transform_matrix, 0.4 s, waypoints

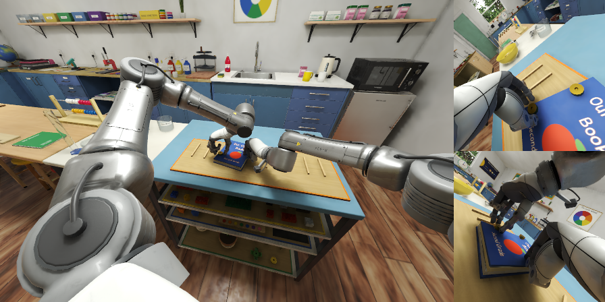R 632 349 40, 23 50 -83, 35 76 55, 0, tips 22 48 87, 18 56 136, 6 47 81, -11 36 72. L 561 449 51, 0 0 -100, 39 -92 0, 30, tips 15 -27 134, 26 -74 135, 7 -74 135, -11 -44 71. Base. Camera 122 56 489, 63 50 -59, 62 -78 0
right matrix: -0.909 0.348 0.230 0.632 0.417 0.756 0.505 0.349 0.002 0.554 -0.832 0.040; gripper: 0.000; thumb: 0.022 0.048 0.087; index: 0.018 0.056 0.136; middle: 0.006 0.047 0.081; ring: -0.011 0.036 0.072
left matrix: 0.922 0.386 0.000 0.561 0.386 -0.922 -0.002 0.449 0.000 0.002 -1.000 0.051; gripper: 0.030; thumb: 0.015 -0.027 0.134; index: 0.026 -0.074 0.135; middle: 0.007 -0.074 0.135; ring: -0.011 -0.044 0.071
base: 0.000 0.000 0.000

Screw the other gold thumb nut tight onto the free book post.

right matrix: -0.909 0.351 0.227 0.632 0.418 0.761 0.496 0.349 0.001 0.546 -0.838 0.031; thumb: 0.023 0.048 0.086; index: 0.019 0.051 0.134
left matrix: 0.933 0.359 -0.002 0.563 0.359 -0.933 -0.003 0.449 -0.003 0.002 -1.000 0.047; gripper: 0.017; thumb: 0.016 -0.035 0.134; index: 0.026 -0.066 0.135; middle: 0.007 -0.066 0.135; ring: -0.011 -0.044 0.070
